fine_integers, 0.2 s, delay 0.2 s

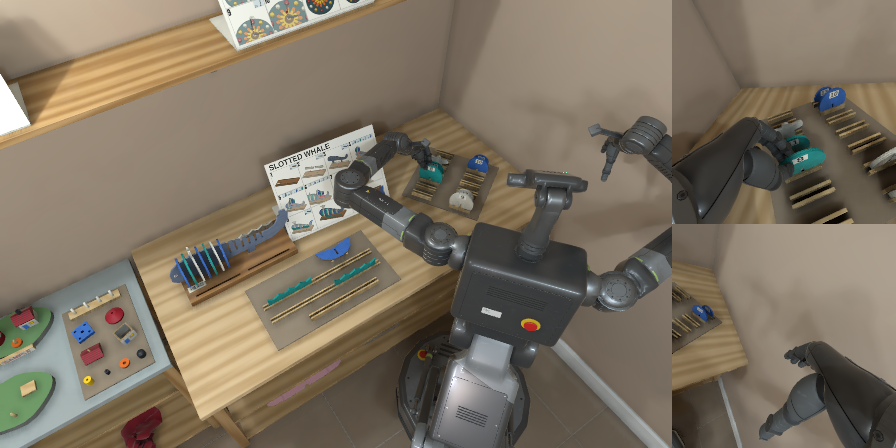R 409 -156 397, 0 0 -100, 100 0 0, 96, tips 15 -12 123, 21 106 124, 4 106 125, -13 107 122, -28 104 102. L 549 367 89, -4 -41 -91, -99 10 0, 1, tips 15 -37 124, 24 -54 125, 6 -54 125, -10 -40 63, -21 -39 57. Base. Camera -738 172 1360, 56 26 -79, 37 -93 -4
40875,-15641,39730,22214,22173,-5,9600,1499,-1204,12307,2110,10564,12424,397,10632,12533,-1253,10668,12163,-2813,10436,10223,54897,36667,8853,18768,-20806,3988,149,1513,-3737,12355,2412,-5371,12499,590,-5401,12495,-990,-4002,6295,-2123,-3915,5676,0,0,0

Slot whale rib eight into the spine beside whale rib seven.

40867,-15627,39739,22206,22166,14,9600,1492,-1200,12307,2112,10562,12425,393,10631,12533,-1256,10666,12164,-2816,10434,10224,53867,37492,13265,19245,-20402,4082,0,1614,-4998,11974,2190,-4666,12329,590,-4701,12195,-981,-4104,5807,-2087,-3996,5287,4,-12,-2
